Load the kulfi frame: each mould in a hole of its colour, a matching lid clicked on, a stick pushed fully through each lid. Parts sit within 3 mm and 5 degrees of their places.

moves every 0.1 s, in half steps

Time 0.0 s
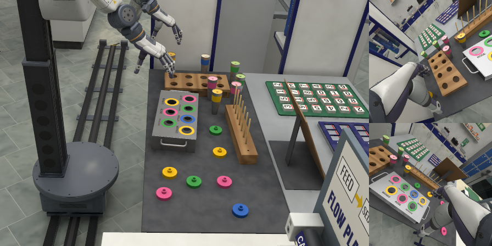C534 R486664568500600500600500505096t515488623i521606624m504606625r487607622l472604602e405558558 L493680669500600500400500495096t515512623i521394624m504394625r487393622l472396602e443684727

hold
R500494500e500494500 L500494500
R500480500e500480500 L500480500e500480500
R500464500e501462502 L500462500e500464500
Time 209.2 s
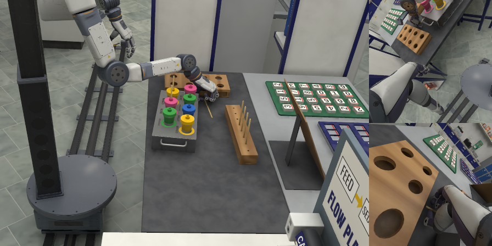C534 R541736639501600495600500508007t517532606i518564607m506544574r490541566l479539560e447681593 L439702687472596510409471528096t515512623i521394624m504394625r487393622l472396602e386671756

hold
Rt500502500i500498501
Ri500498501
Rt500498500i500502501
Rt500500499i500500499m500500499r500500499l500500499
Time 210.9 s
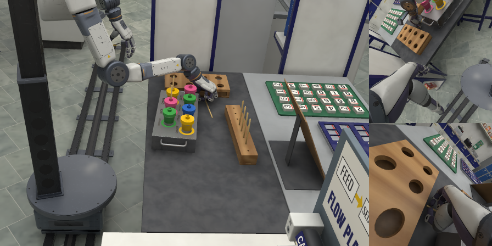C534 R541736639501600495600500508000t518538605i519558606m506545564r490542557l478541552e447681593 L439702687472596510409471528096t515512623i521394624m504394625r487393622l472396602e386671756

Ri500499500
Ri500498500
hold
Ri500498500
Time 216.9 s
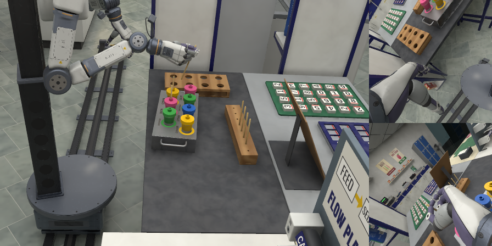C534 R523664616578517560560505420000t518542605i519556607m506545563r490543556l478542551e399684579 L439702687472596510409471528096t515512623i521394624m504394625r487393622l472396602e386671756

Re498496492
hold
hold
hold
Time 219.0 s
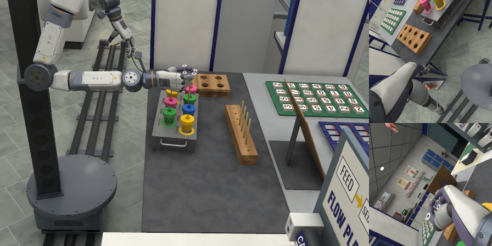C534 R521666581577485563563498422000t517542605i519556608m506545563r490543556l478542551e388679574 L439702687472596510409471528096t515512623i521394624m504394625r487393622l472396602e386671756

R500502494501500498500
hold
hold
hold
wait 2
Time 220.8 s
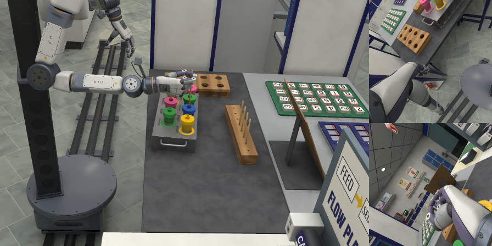C534 R521670581576484563563497422000t517542605i519556608m506545563r490543556l478542551e388681579 L439702687472596510409471528096t515512623i521394624m504394625r487393622l472396602e386671756

R500512500
R502512499
R501516498
R501518498
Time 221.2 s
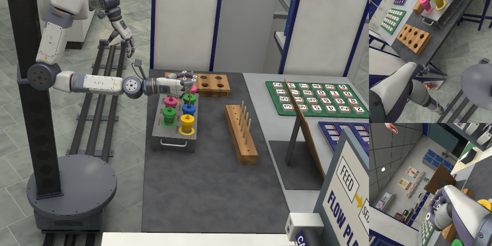C534 R521672581576484563563497422000t517542605i519556608m506545563r490543556l478542551e389681579 L439702687472596510409471528096t515512623i521394624m504394625r487393622l472396602e386671756

R499520498
R499520498
hold
hold
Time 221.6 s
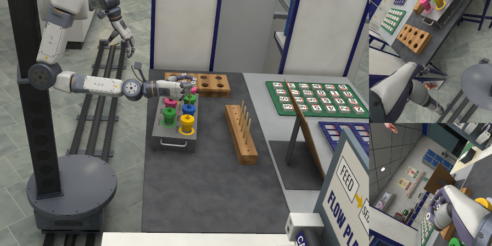C534 R521674581576484563563497422000t517542606i519556608m506545563r490543556l478542551e389681581 L439702687472596510409471528096t515512623i521394624m504394625r487393622l472396602e386671756

hold
Rt504520485i505477482
Rt501507496i502491495
Rt500499500i500501500
Rt499497500i499503500
Rt499495500i498506500
Rt500486502i498512500m500499505r500499502l501498502
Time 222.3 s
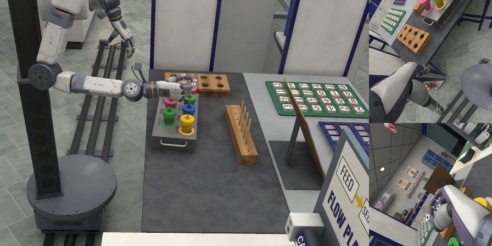C534 R521675581577484562563497422000t517538606i518560608m506545563r490543556l478542551e389681581 L439702687472596510409471528096t515512623i521394624m504394625r487393622l472396602e386671756

Rt500488502i499508500m500498507r500498506l500499502
Rt500492502m500499508r500499504l501498506
Rt500498499m500499507r500499503l500499503
Ri500499500r500500502l501498503
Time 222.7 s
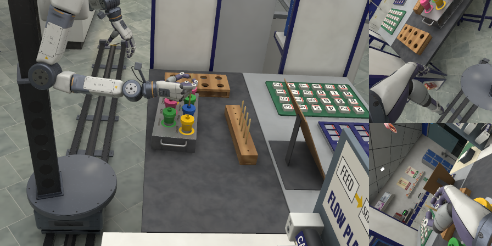C534 R521675581577484562563497422012t517528607i517566608m506543572r490541561l479540556e389681581 L439702687472596510409471528096t515512623i521394624m504394625r487393622l472396602e386671756

R499500498m500500503l500499503
R491498490r500500502
R480496483r500500502
R477490480496500499500l500500501
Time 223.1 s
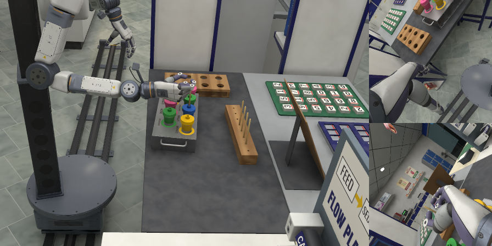C534 R519674579577484562563497422011t517528606i517566608m506543574r490541564l478539559e387681580 L439702687472596510409471528096t515512623i521394624m504394625r487393622l472396602e386671756

R482486481489502497500r500500502
R488484481478504496500
R497484484467506495500
R502480487460508493500r500499501
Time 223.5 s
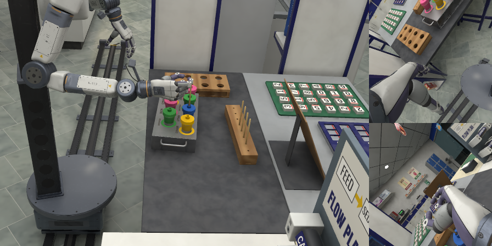C534 R517671575578493562560482422011t517528606i517566608m506543574r490541565l478539559e385679578 L439702687472596510409471528096t515512623i521394624m504394625r487393622l472396602e386671756

R502480487460508493500
R503478489462508493500
R506478492460506493500
R509478495461506495500e510504499
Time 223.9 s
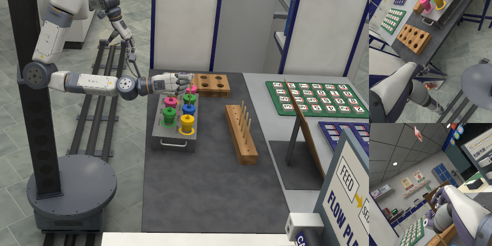C534 R518668573581506558555459428011t517528606i517566608m506543574r490540566l478539559e386680578 L439702687472596510409471528096t515512623i521394624m504394625r487393622l472396602e386671756

R510482497462506499500e505498484
R511482501467504510500
R512482505469502522500
R513484509473500529500
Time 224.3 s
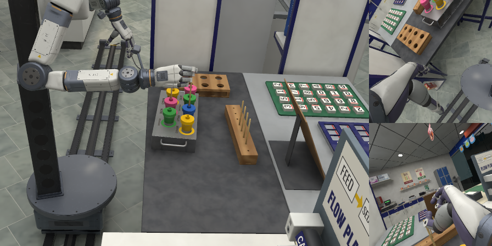C534 R520665573581527553558448437011t517528606i517566608m506543574r490540566l478539559e386675565 L439702687472596510409471528096t515512623i521394624m504394625r487393622l472396602e386671756

R514486510474500531500
R517486514474502531500
R518486519472502532500
R520486519472502532500
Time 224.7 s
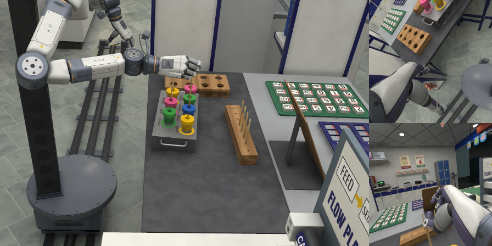C534 R523663576573552545568451446011t517528606i517566608m506543574r490540566l478539559e396652532 L439702687472596510409471528096t515512623i521394624m504394625r487393622l472396602e386671756

R520486519472500532500e608370408
R520486517472500532500e608384436
R520488519472500532500e599412461
R520488517472502532500e592432478
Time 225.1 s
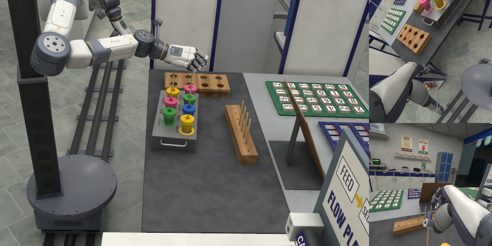C534 R526662579559574533578458454011t517528606i517566608m506543574r490540566l478539559e416630518 L439702687472596510409471528096t515512623i521394624m504394625r487393622l472396602e386671756

R515488516472502532500e587444490
R510492514472500532500e585440497
R507496510474498531500
R502498508476492530500
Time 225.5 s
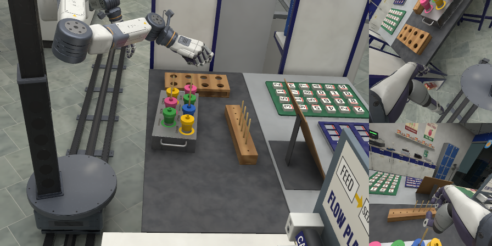C534 R528661581542589518586467462011t517528606i517566608m506543574r490540566l478539559e432618517 L439702687472596510409471528096t515512623i521394624m504394625r487393622l472396602e386671756

R497502503476484530500t500502500i500499500
R487510500477480528500t501506498i501494498m500500499r500500499l501501500
R482512495479480527500t500503500i500497500m500500501r499500500
R477514494479480527500t501508497i501492497m500500499r500500499l500501499e507498502
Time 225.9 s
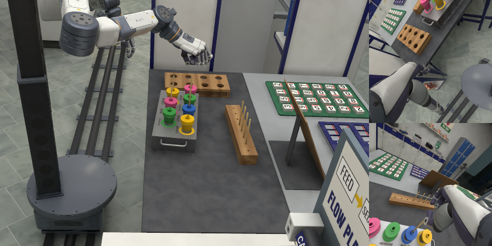C534 R524663580521597508596481478006t518532606i518562607m506543574r490540566l479539559e437613517 L439702687472596510409471528096t515512623i521394624m504394625r487393622l472396602e386671756

R480512496481480527500t500499501i500501501m500500501r500500501l500500501
R484512496484484522500t500504498i501494497m500500499r500500499l500500499
R489508497490490514500t499496502i499503502m500500501r500500501l500499501
R493504498494496506500t500498501
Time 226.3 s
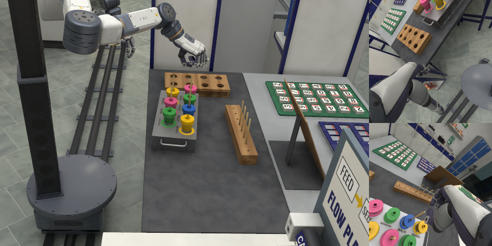C534 R521665579508600500599492488003t518534605i518560607m506543574r490540566l479539559e439611518 L439703687472596510409471528096t515512623i521394624m504394625r487393622l472396602e386671756

Ri499504502l500500501
hold
hold
hold
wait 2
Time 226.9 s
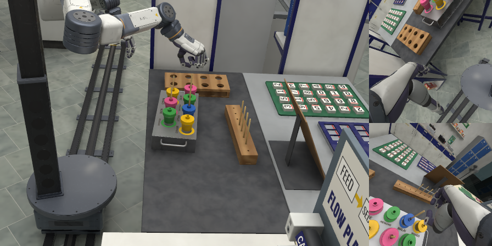C534 R521665579508600499599492488006t518532606i518563608m506543574r490540566l478539560e439611518 L439702687472596510409471528096t515512623i521394624m504394625r487393622l472396602e386671756

R501514502496500501500
R501528502492500502500
R502540501
R502542499496500499500
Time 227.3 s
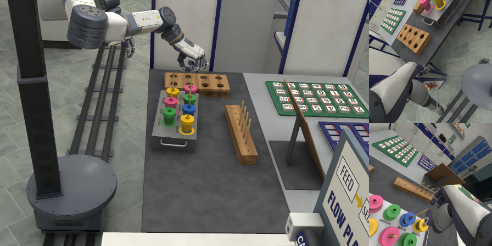C534 R521671579507600495599493489006t518532606i518563608m506543574r490540566l478539560e443608518 L439703687472596510409471528096t515512623i521394624m504394625r487393622l472396602e386671756

R499542498
R498534499
R499522498
hold
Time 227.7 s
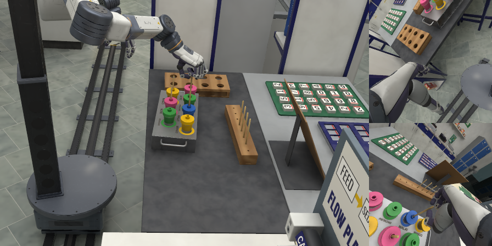C534 R521677579507600495599492489006t518532606i518563608m506543574r490540566l478539560e446605519 L439702687472596510409471528096t515512623i521394624m504394625r487393622l472396602e386671756

hold
Rt500505500i501495500
hold
Ri501495500
